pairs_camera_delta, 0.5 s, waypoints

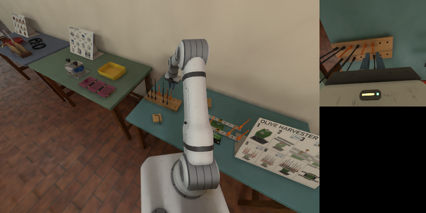R 97 -153 942, 0 62 79, 87 39 -31, 18. Base. Camera 808, 0 -62 -79

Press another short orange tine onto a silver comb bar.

position x=+0 y=+21 z=+26 rotation rx=+0.1 ry=+0.0 rz=+0.0
